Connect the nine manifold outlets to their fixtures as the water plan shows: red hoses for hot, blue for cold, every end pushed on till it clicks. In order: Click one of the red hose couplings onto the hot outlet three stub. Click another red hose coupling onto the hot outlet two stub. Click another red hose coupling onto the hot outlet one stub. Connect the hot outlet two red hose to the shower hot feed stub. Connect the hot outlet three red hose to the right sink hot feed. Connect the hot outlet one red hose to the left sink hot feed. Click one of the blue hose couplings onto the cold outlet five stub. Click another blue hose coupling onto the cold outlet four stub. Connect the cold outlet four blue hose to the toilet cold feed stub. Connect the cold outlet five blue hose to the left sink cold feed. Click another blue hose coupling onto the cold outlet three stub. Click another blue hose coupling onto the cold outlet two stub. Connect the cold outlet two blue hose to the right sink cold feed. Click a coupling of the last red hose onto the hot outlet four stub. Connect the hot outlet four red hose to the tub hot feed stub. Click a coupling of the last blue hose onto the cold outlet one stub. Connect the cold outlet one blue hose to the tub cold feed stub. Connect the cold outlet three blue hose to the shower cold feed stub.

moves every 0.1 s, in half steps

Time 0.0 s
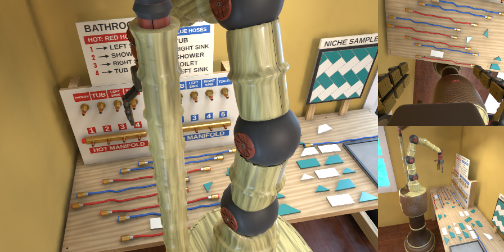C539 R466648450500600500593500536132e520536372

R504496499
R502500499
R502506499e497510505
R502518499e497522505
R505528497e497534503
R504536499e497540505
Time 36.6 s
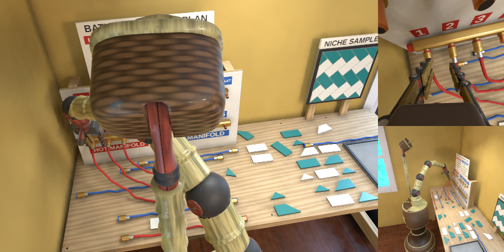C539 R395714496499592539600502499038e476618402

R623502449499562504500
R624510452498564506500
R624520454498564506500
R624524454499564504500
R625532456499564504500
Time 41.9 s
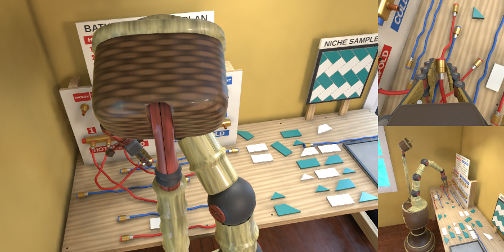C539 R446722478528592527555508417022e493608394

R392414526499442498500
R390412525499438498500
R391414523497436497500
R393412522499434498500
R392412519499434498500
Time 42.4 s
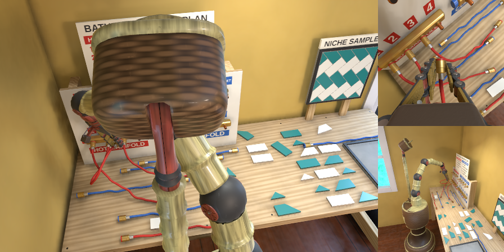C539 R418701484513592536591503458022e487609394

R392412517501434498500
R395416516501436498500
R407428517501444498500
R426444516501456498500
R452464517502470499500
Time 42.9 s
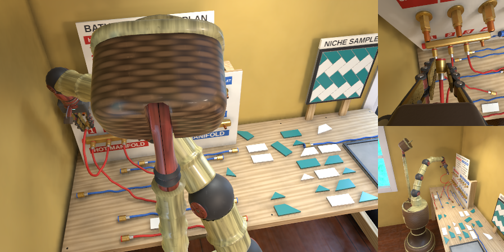C539 R394683488498593538600500504022e478614398

R475478516502482501500
R493488511
hold
hold
hold
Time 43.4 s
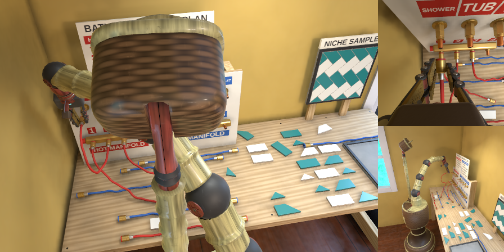C539 R389680491494592538599500516022e476615399

hold
hold
R503496511500498500500
R502494523
R501496527
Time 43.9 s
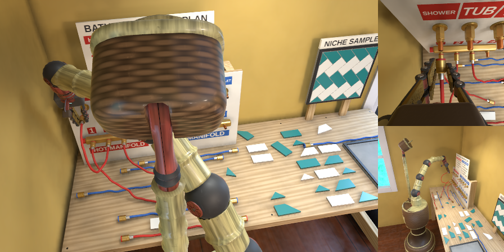C539 R389680493494592538599500516022e475616401

R500498523
R500496516
R501494513
R502494509
R502496507
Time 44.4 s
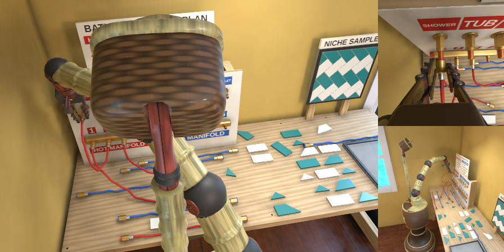C539 R388680498494592538599500516022e473619404

hold
hold
hold
R503496503
R502496507
R501496513
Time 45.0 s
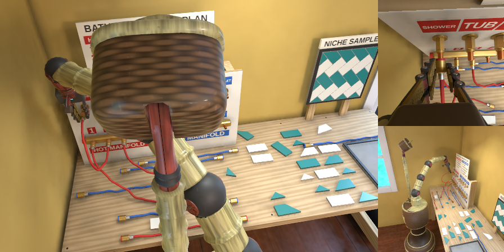C539 R388680499494592538599500516022e473620405

R500496515
R500496515
R500496515
R500496516
R499496518
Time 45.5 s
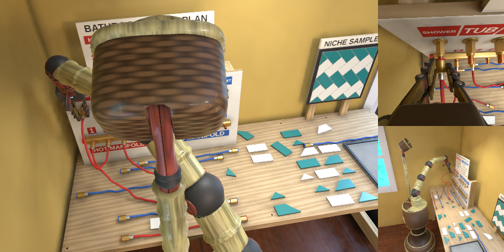C539 R387680501494593537599499516022e471622408

R498496522
R498498524
R498496522
R503498497502498501500
hold
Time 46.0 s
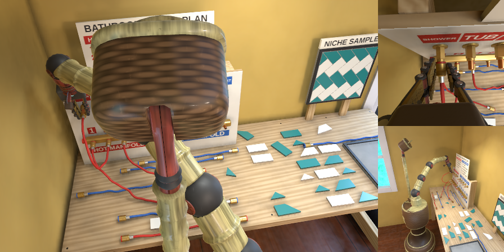C539 R387680504494593537599500516023e470624409

R505498487500500500500
hold
hold
hold
R505494495500500500500
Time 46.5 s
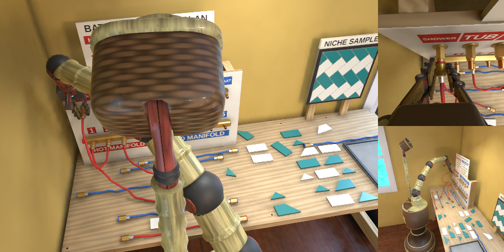C539 R387680504494592538599500516022e472622408

hold
hold
hold
R505496497
hold
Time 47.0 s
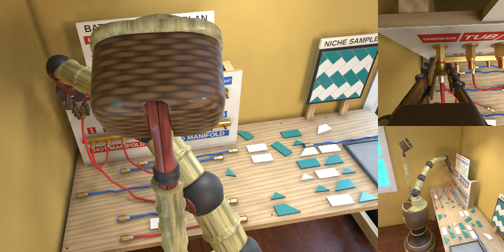C539 R387680504494592538599500516022e471622408

hold
hold
R504496499
hold
hold
hold
R504496499500500500516
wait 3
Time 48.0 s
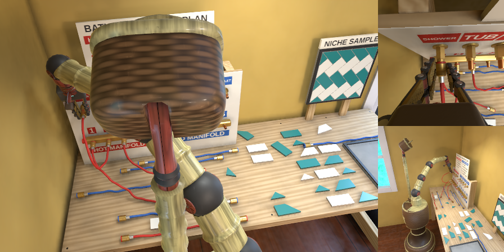C539 R387680504494592538599500517022e471623408

hold
hold
R503498497
hold
R503494495
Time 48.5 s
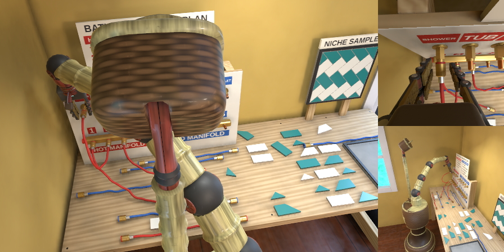C539 R387680504494592538599500516038e471623408

R505478487
R511460474
R537458462499514502500
R571470458499532504500
R603496463499544504500
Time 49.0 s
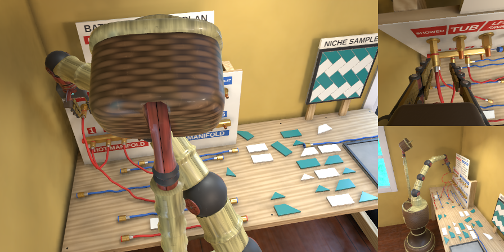C539 R391674498496592538599501510038e477616402

R620518469499548504500
R622540474499548504500
R620552477499548504500
R616562483499548502500
R613568486499548502500
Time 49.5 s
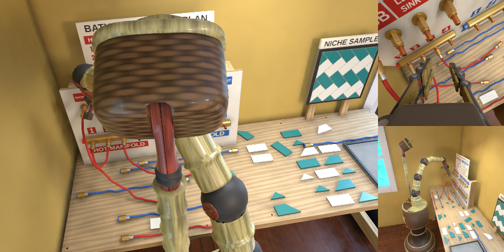C539 R423684491509592538594505465038e493606393

R610574489499548502500
R607578493501546502500
R604580496501542502500
R604582498501538502500
R603580500501536502500
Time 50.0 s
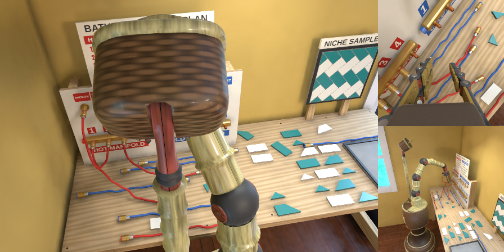C539 R449705490520592533573508433038e500605392

R603580500501534502500
R603578500502532501500
R606578498502528501500
R605578500502524501500
R607576501502522501500
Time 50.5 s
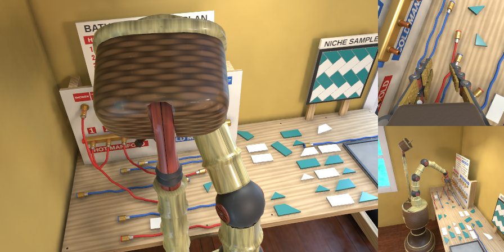C539 R475726490527592528553510416038e505606396

R607576501502522501500
R605576502502520501500
R588570502502516501500
R567560505502512501500
R542542505502510501500
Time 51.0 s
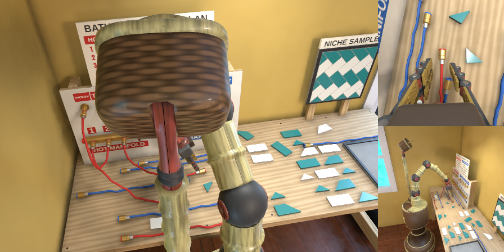C539 R499745491530592524538512408038e509611403

R524528504
R510510503
R504502499501500498500
hold
hold
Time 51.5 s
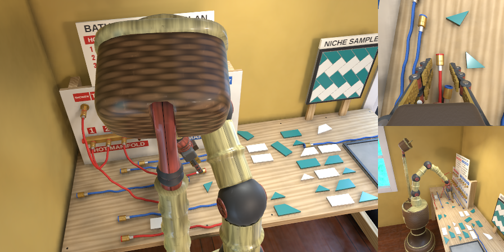C539 R502749492531592524536512407038e509612405

R505508503500502500500
R508520508
R512528509500504500500
R512526509
R512524509
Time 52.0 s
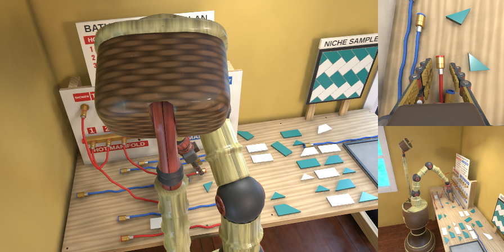C539 R503754494532592523534512407038e508615410

R511524507
R511520505501500498500
R508514502
R506508502
R504504501502500501462
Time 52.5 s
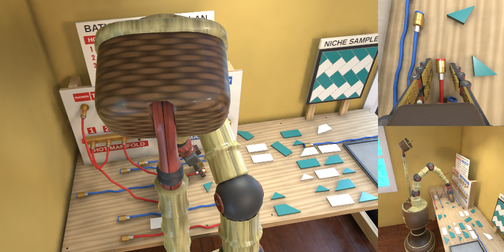C539 R505759495533592523534511407038e508618413

hold
hold
hold
hold
hold
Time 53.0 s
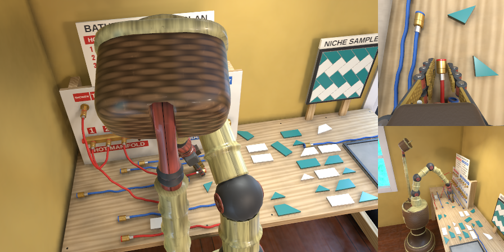C539 R505760496532592524534512407023e508619413

hold
hold
hold
hold
R494482492498496499500
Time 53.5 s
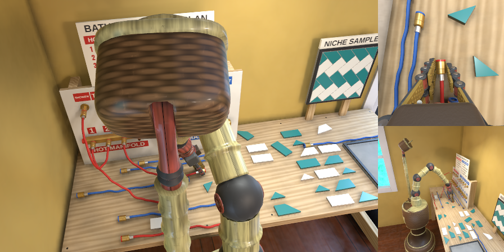C539 R505760496532591524534513407022e508618413

R482462489498490499500
R463434492498482499500
R448418495498474499500
R432406499496466499500
R422402505496460499500
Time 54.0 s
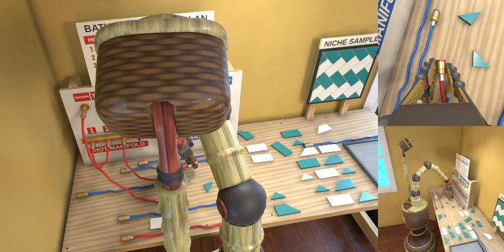C539 R495744494529592528550511414022e508611403

R417402508496456499500
R417402509497454497500
R418400512497452497500
R418400512497450497500
R419398510497448497500
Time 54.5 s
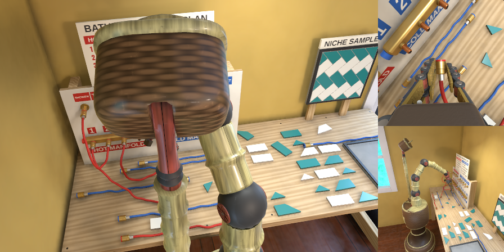C539 R475723497519592534578507438022e508605394

R420398506497448497500
R420398506499446498500
R420400504499446498500
R421400502499446496500
R421402500499446496500
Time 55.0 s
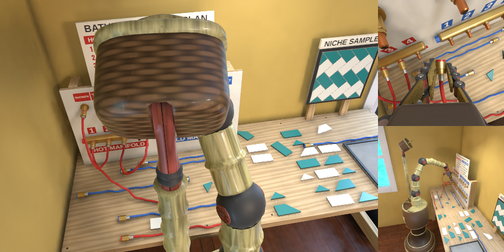C539 R454698498505592538598503479022e508601389

R431414503499452498500
R445430504501462498500
R466456510500474500500
R480476511502484501500
R494490509
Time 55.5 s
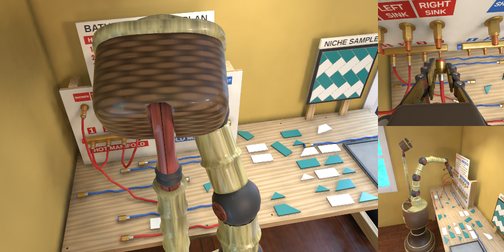C539 R439681500495592538599500514022e505601390

hold
hold
hold
hold
hold
hold
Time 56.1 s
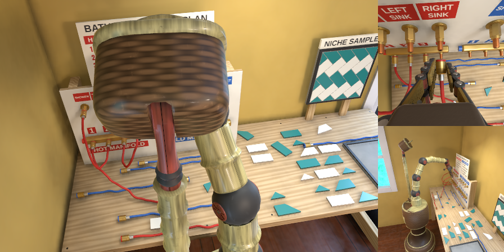C539 R439681501494592539599500515022e505601390

hold
R504496499
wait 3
R502494507500498500500
R500492515
R499492520500498500500
R498494522
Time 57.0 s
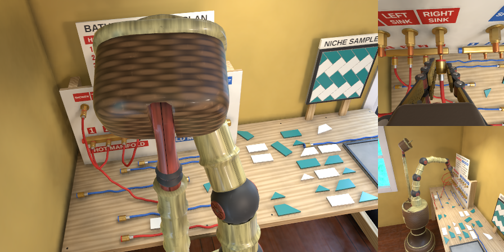C539 R439680503494592538599500516022e504602392

R501496519
R500496515
R502494509
R503496505
hold
